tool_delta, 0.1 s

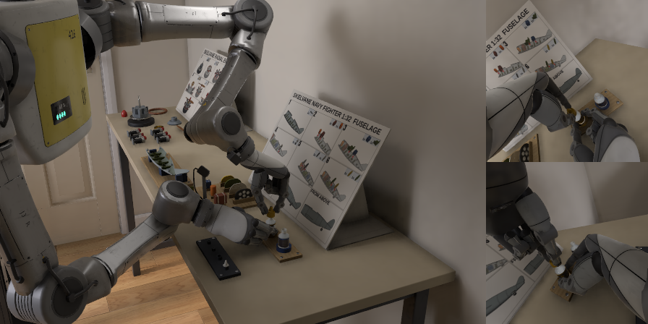R 50 569 1011, 69 50 53, 61 0 -79, 9, tips 15 32 134, 17 66 135, 7 49 67, -11 47 60. L 57 519 1018, 1 100 0, -96 1 -28, 5, tips 16 -35 134, 17 -63 136, 7 -49 68, -11 -47 60. Base. Camera 597, -1 37 93, 100 2 0

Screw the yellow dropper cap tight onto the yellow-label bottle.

R498501502500499500491t503522493i504479492m500499501r500500500 L500500504500500502495t503491498i501509497m500500500 B500500500
